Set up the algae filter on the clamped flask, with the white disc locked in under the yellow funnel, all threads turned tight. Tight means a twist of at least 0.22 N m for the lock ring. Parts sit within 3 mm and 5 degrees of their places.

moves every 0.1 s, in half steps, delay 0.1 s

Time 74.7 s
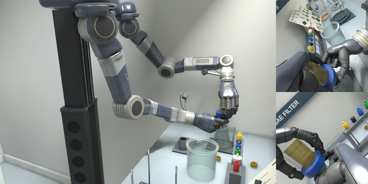C516 R593603482591518538539500408021t514522624i515571625m506545563r490543556l478541551e486567438 L594593483500600500533500594063t517491625i521414626m504413625r488418622l473417609e536550542

L498498498500570500500
L498498496500538500500
Lt497486498
hold
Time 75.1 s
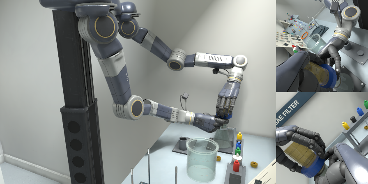C516 R593603482591518539539500408021t515522624i515571625m506545563r490543556l478541551e486567438 L594593483500600499569500573063t517491625i521414626m504413626r488418622l473417609e547538534

hold
L496498496502498500500t498491500i500505500m500504500
L496496496502490500500t500498500i500501500m500501500
L496496496500466500500t500501500i500499500m500499500r500499500l500499500
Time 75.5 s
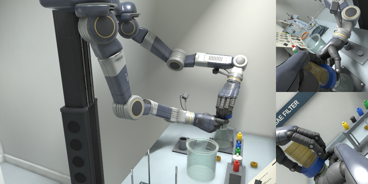C516 R593603482591518538539500408021t515522624i515571625m506545563r490543556l478541551e486567438 L594593483500600500568500574064t516492624i521414626m504413626r488418622l473417609e547539534

L496498496500440500500t501502500i500497500m500497500r500497500l500497500
L496498498500416500500t500502500i500496500m500496500r500496500l500497500
L496498498500400500500t500505500i500494500m500494500r500492500l500494500e422568540
L496498496500394500500t500507500r500489500l500492499
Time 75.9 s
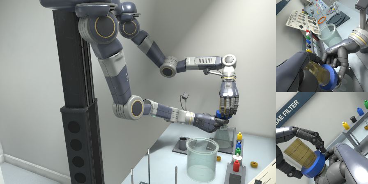C516 R593603482590518539539500408021t514522624i515571625m506545563r490543556l478541551e486567438 L594593483501600500523500597070t516495624i521411626m504410626r488415622l473414609e538548541

L496498494500394502500t499505500
L496498494500392502500l500495498
L498498494500392500500
L500498496500394500500i499499499
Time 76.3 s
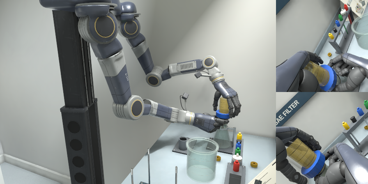C516 R593603482591518539539500408021t514522624i515571625m506545563r490543556l478541551e486567438 L593593482500600500445500584080t515501624i522407626m504406626r488405622l473406607e520562543

L500500496500396500500
L500500496502398500500
L498500496502398500500
L500500496502396500500
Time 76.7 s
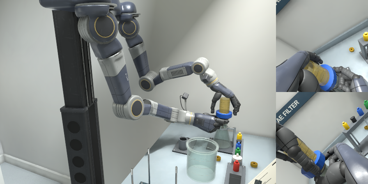C516 R593603482591518539539500408021t514522624i515571625m506545563r490543556l478541551e486567438 L594593482500600499402500521080t515501624i521406625m504406626r488405622l473404607e511566536

L502500498502394500500e556478454
L502500498502392502500
L502500498502392502500
L500498498502404500500
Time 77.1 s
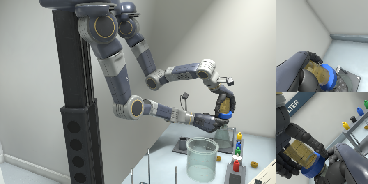C516 R593603482591518539539500408021t514522624i515571625m506545563r490543556l478541551e486567438 L595593481500600499417499444080t515501624i521406625m504406626r488405622l473404607e520563526

L498496498502422500500t500497500i500504500m500502499r500502500l500502501
L496498498502450502500t500488500i500513500m500510499r500510500l500510502
L496500500500478502500t500487500m500512500r500511500l500511502
L498500500500516500500t500497500i500502500m500500501r500507500l500504501
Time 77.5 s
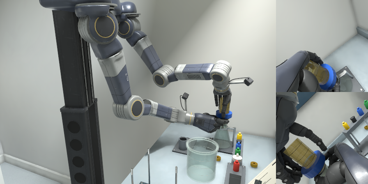C516 R593603482591518539539500408021t514522624i515571625m506545563r490543556l478541551e486567438 L595593481500600500454500411068t515494624i521412625m504411625r488411622l473411609e529555514

L496502498500552500500t500496500i500502500m500498500l500499500
L494502498500582500500t500489500i500505500m500500499e462536564
L494502498500602500500t500487500i500507500m500502499
L494500498500608500500t500485499i500512500m500507500r500501500l500502500
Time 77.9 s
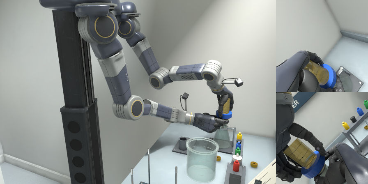C516 R593603482591518539539500408021t514522624i515571625m506545563r490543556l478541551e486567438 L594593481500600500420500440064t516491624i521412625m504411625r488415622l473413609e524560521

L496500500500610500500r500505500l500505500
L496500500500608500500t500486499i500513500m500507500
L496500500500606500500t500485499i500512500
L496500500498604500500i500511500e496498538
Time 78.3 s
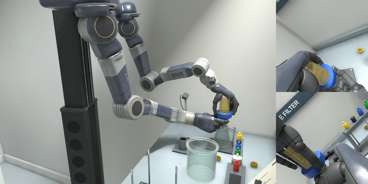C516 R593603482591518539539500408021t514522624i515571625m506545563r490543556l478541551e486567438 L594593481499600500401499517063t516491625i521414625m504412625r488418622l473418609e512566534

L496500500498604500500
L496500502500606498500
L498500500500610498500
L498500500500610500500
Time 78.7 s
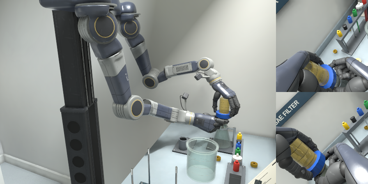C516 R593603482591518538539500408021t514522624i515571625m506545563r490543556l478541551e486567438 L593593482500600501443500582063t516491625i521414625m503413625r488419622l473418609e515564541

L500500500500610502500
L500500500500610502500
L500500500500610500500m501504500r500502499
L500500498498600500500
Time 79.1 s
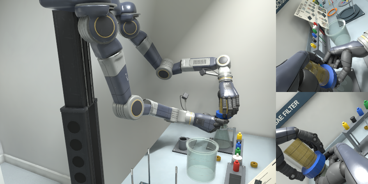C516 R593603482591518538539500408021t514522624i515571625m506545563r490543556l478541551e486567438 L594593483500600500522500598063t517492625i521414625m504413625r488419622l473418609e534552544

L500500498500586500500
L498498498500558500500
Lt498483498m500504499r500501500
L496500496502506500500
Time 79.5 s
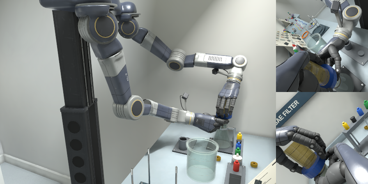C516 R593603482591518538539500408021t514522624i515571625m506545563r490543556l478541551e486567438 L594593483500600499568501573063t517492625i521414625m504413626r488420621l473418609e547539534

hold
Lt497485499i499509500
Rt501514497i502491499 L498498496500498500500t499493500i500504500m500502500
Rt501512498i501493499 L498498496500496500500t501500500i500499500m500499500r500499500
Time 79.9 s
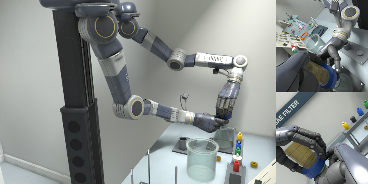C516 R593603482591518538539500408021t514522624i515571625m506545563r490543556l478541551e486567438 L594593483500600500569500573063t516492624i521414625m504413625r488420621l473418609e548538534

Rt501510498i501494499 L498498496500478500500t500501500i500498500m500498500r500498500l500498500
Rt501509499i501495500 L496498496500450500500t500502500i500497500m500497500r500497500l500496500
Rt500508499i501496500r499500501l501500501 L496498498500424500500t500503500i500496500m500496500r500496500l500495500e446556552
Rt501507499m500500501 L494498500500406500500t500507500i500493500m500493500r500487500l500489498
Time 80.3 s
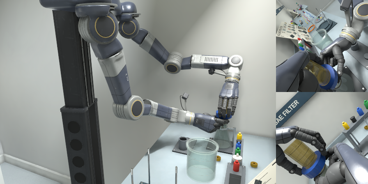C516 R593603482591518539539500408022t514522624i515572625m506545563r490543556l478542551e486567438 L594593482500600500547500588069t516495624i522412625m504411625r487418621l472415609e544543537

Rt500506499i500497499m500500502r500499502l501500502 L494498498500396500500t499507500i500495500m500495500
Rt501505499i500499499m500500503r500499502l500499502 L496498496500392500500t499504500
Rt501504500i500499500m500499503r500499503l500499502 L498498494500392500500i499499500l500498499
Ri501498500m500499503r500499503l500499502 L498498494500392500500t499499500
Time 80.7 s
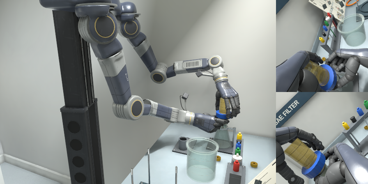C516 R593603482591518539539500408022t514522624i515573625m506544566r490542558l478541553e486568438 L593593482500600500471500596081t516502624i522406626m504405625r487406621l472405607e526557545

Rt501509498i501493499r500499501 L500498494500394500500
Rt501512498i501491499m500501499r500500499l501500499 L500500496500396500500
Rt501509498i500494499m500500497r500501498l501501498 L500500496502398500500
Rt501508499i500495500m500500497r500501498 L500500496502398500500
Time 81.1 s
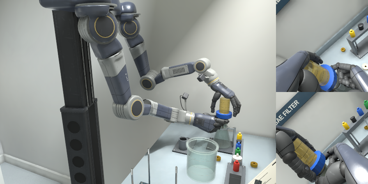C516 R593603482591518539539500408021t514522624i515572625m506544567r490541559l478540554e486567438 L594593482500600499411500546081t515501624i521405626m504405625r487405621l473406608e512566540

Rt501505499i500498499m500500499 L500500496502396500500
Rt501504500i501499500m500500501r500500501l500500501 L500500496502394500500e550482458
Rt501503500m500500503r500499502l500499502 L502500498502392500500
Rt501505499m500500503r500499503l500499503 L502498500502392500500
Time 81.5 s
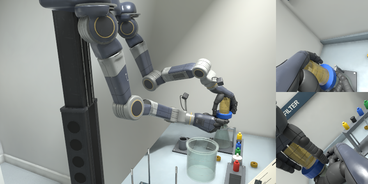C516 R593603482591518539539500408022t514521624i515572625m506544566r490542558l479541553e486567438 L594593481500600499405500470081t515501624i521405626m504405625r487405621l473406608e516565531

Rt501506499i500497500l500499501 L500498498502398502500
Rr500500501 L498498498502414502500
L498498498502438500500t500492500i500507500m500507500r500509500l500506502
Rt501504499i500498499 L498498498500466500500t500488500i500511500m500512500r500513500
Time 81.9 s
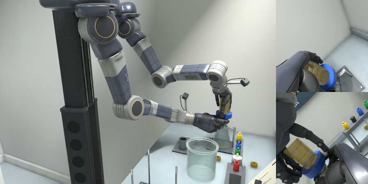C516 R593603482591518539539500408022t515522624i515572626m506544568r490541560l478540555e486568438 L595593482500600500446500416080t515501624i521406626m504405625r487406621l473407608e527557517

Rt501503500i500499500l501500501 L498500498500502500500t500488500i500511500m500512500l500506501
Rm500500501r500500502 L496500498500540500500t500499500i500499500m500499500r500501500l499500499
Rt500506499i500496499 L496502498500570500500t500491500i500503500m500500499
Rt501507499i501495499m500500499r500501500l500501499 L496504498500592500500t501481499i500508500m500503499e456536570
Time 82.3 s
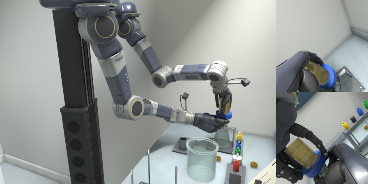C516 R593603482591518538539500408022t515521624i515573626m506544569r490540561l479540555e486568438 L595593481500600500437500422067t515493624i521412626m504411626r487416621l473417611e527557517

Rt501505499i501497499 L496504498500606500500t501476498i500512500m500507499
L494504500500610500500t501478498i500512500
Rt500505499 L496504500500608500500t501475496i500516499m500511499r500505500l499500498
Rt501508499i501495500 L498504500500606500500
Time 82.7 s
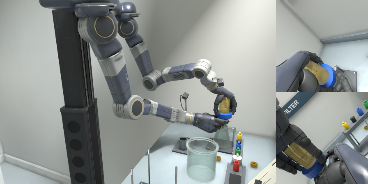C516 R593603482591518538539500408022t515521624i515573625m506544567r490541560l478541554e486567438 L594594481500600500401500489063t515490625i521412625m504411625r487414621l473416611e516565531

Rt501514497i501489498m500500499r499500499 L498504500500606498500e490498552
Rt502522494i502480495l500500499 L498506500498606498500m501510499
Rt502526492i503477493m500501497r500501498l500501498 L498506502498604500500
Rr500501498 L498508502500606502500
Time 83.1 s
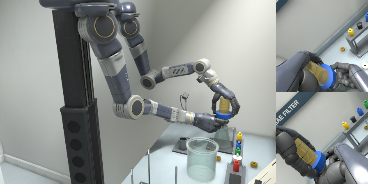C516 R593603482591518538539500408020t515523624i515571625m506544567r490541559l478541554e486567438 L593594482500600500423500563063t515491624i521414625m504413625r487419621l472417609e513565541

Rt502522494i503481495m500500497r500501498l500501498 L498508500500610502500
Rt502515497i502487498m500500498r500501498 L500508500500610500500
Rt502518496i502484497 L500510500500610500500
Rt502521494i502481495 L500508500500610502500
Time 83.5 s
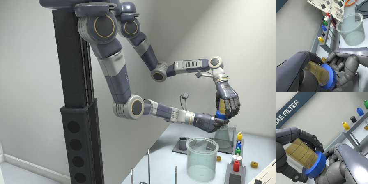C516 R593603482591518538539500408020t515523624i515572625m506545563r490543557l478542552e486567438 L593594482501600500493500600063t516492624i521415625m504414625r487419621l472417609e527556547

Rt502517496i502485496l500500499 L500508500500606502500
Rt501513498i501490498 L500508498500592502500
Rt501513497 L500506498500570502500
Rt501516497i501489498l501500500 L498506498502538502500t496473497m500507500
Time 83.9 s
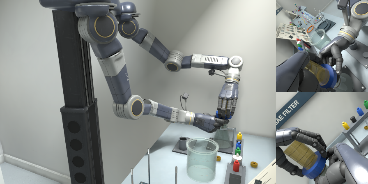C516 R593603482591518538539500408021t515521625i515571625m506545563r490543556l478542551e486567438 L594594483501600499561500579063t519492624i521414625m504414625r487419621l472417609e545541539

Rt501515497i501491498 Lt494473496
hold
Lt492473496m501507499
Rt501514497
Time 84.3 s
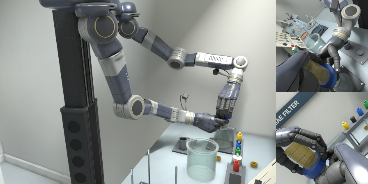C516 R593603482591518538539500408021t515522625i515571625m506545563r490543556l478542551e487567438 L594594483500600500569500573063t519491624i521413625m503414625r487419621l472417609e548537534

Rt501513497i502491499
Rt500510498i501494499 L496502496
Rt500508499i501495500 L496496496t495477497i500513500m501508500
Rt500507499i501496500m500500501r500500501l500499501 L496494496500498500500t497489499i500506500m501504500
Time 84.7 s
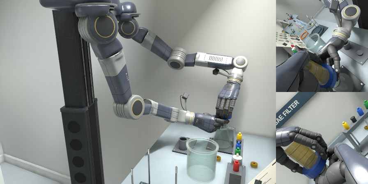C516 R593603482591518538539500408021t515522625i515572625m506545563r490543556l478542551e487567438 L594594483500600500569500573063t517491624i521413625m504413625r487419621l472417609e548537535

Rm500500502r500499502l500499502 L498494496500496500500t501500500i500499500m499500500
Rm500500503 Lt502502500i500498500m500499500r500498500l500498500e504492504
Rt499506498i500497499r500499502 L496496498500498500500t501503500i500497500m500497500r500496500l500496500
Rt499506499m500499502l501500502 Lt500503500i500496500m500496500r500495500l500495500
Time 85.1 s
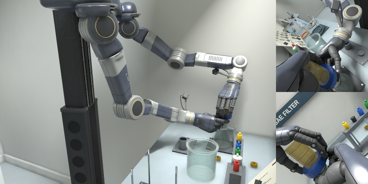C516 R593603482591518538539500408022t515522625i515572626m506545565r490542558l478541553e486567438 L594594483500600500567500574067t518494624i521411625m504412625r487418621l472415609e548537536

Rm500499502r500500502l501499502 L496498498t499509500i500493500m500493500r500488500l500489497
Rt501509498i501495499 Lt498507500i500496500m500496500l500491498
Rt501513497i501490498r499500500 Lt498504500
Rt502515497i502487498m500501498r499501498l500501498 Ll500499500
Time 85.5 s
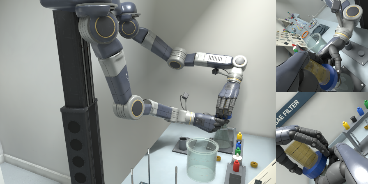C516 R593603482591518539539500408021t514522624i515572625m506544567r490541560l479540554e486567438 L594594483500600500567500574080t517501624i521405625m504406625r487406621l472404606e548537536

Rt501516496i502486497m500500497 Lt499500500e500502490
Rm500500497r500501498 Le496508484
Rt501514497i501489498m500501498r500501498l500501498 Le494512480
Rt501513497i501490498m500501498 Le494512478
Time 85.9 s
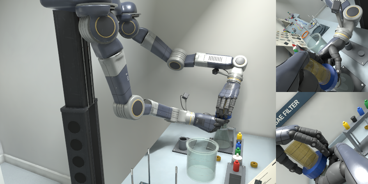C516 R593603482591518539539500408020t515522624i516571625m506544564r490542557l478541552e486567438 L594594483500600500567500574081t516501624i521406625m504406625r487405621l472404607e548538535

Ri501491498 Le494510478
Rt501512498
Ri501492499
hold
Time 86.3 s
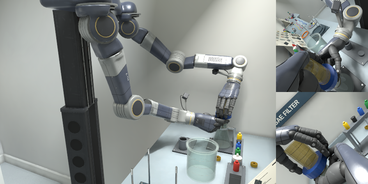C516 R593603482591518539539500408021t515522624i516571625m506545563r490543556l478542551e486567438 L594594483500600500567500574081t516501624i521406625m504406625r487405621l472404607e546541532

Rt501512498
Rt501510498i500493498
Rt501508499i500495499
Rt501506499i500497499m500500501r500500501l501499501 L496498498500480500500
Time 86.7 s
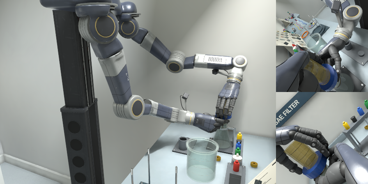C516 R593603482591518539539500408021t515522624i515571625m506545563r490543556l478542551e486567438 L594594483500600500567500574081t516501624i521406625m504406625r487405621l472404607e546541532

Rt500507499i500496500m500499502r500499502l501499502 L496498498500454500500
Rt500509498i500495499 L496498500500432500500
Rt500510498i501494499 L496498500500416500500
Rt500508498i501495499 L496498496500408500500
